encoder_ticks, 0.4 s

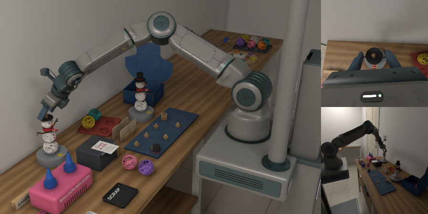R joints 4 59 48 76 99 -43 66, 764 252 206, 58 6 -81, 11 -99 0, 60. Torso joints 589. Base. Camera -260 1284 952, 41 -79 -46, -89 -46 -1
2090,2720,2597,2910,3170,1559,2794,60,589,0,0,2048

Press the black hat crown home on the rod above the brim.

2130,2613,2568,3118,3105,1559,3043,44,588,0,0,2048
